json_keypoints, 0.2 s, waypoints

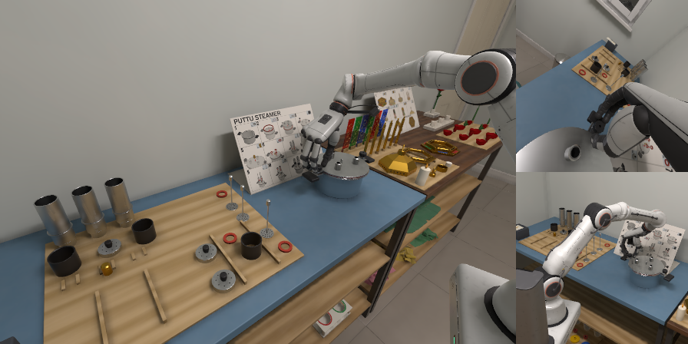R 627 -270 135, 1 -1 -100, 38 93 0, 36, tips 21 38 176, 34 95 178, 8 95 178, -14 57 94, -31 55 85. Base. Camera 383 532 571, 46 -73 -50, -84 -54 2
{"arm": {"points": [625.6, -268.5, 255.2, 616.6, -295.6, 135.3, 637.7, -244.0, 135.1], "thumb": [20.8, 38.0, 176.3], "index": [33.9, 94.6, 177.9], "middle": [8.5, 95.5, 178.3], "ring": [-13.8, 57.0, 93.8], "little": [-30.5, 55.3, 84.6]}, "base": [0.0, 0.0, 0.000]}

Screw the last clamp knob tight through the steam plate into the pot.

{"arm": {"points": [627.7, -269.3, 253.6, 617.7, -295.5, 133.6, 637.1, -242.8, 133.6], "thumb": [21.0, 38.5, 176.3], "index": [33.9, 94.5, 177.9], "middle": [8.5, 95.6, 178.4], "ring": [-13.8, 56.9, 93.7], "little": [-29.8, 55.3, 84.2]}}
